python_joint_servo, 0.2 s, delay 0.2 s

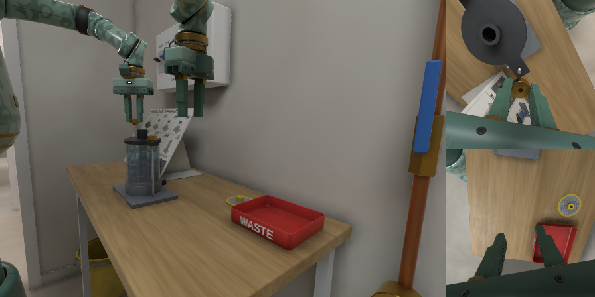R joints 84 47 -92 106 113 -100 160, 440 -220 247, 0 1 -100, 94 34 0, 42. L joints 102 21 -119 102 114 -74 142, 417 82 224, 0 -1 -100, -68 73 0, 24. Torso joints 449. Base. Camera 177 -655 240, 63 77 -14, 78 -63 3
right.servo_j([1.463, 0.824, -1.605, 1.848, 1.966, -1.747, 2.801])
right.gripper.move(0.042)
left.servo_j([1.772, 0.371, -2.078, 1.785, 1.988, -1.286, 2.470])
left.gripper.move(0.024)
torso.move(0.449)
base.move(0.000, 0.000, 0.000)

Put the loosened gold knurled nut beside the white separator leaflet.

right.servo_j([1.464, 0.683, -1.624, 1.852, 1.952, -1.751, 2.828])
left.servo_j([1.633, 0.477, -1.981, 1.746, 1.908, -1.373, 1.581])
left.gripper.move(0.000)
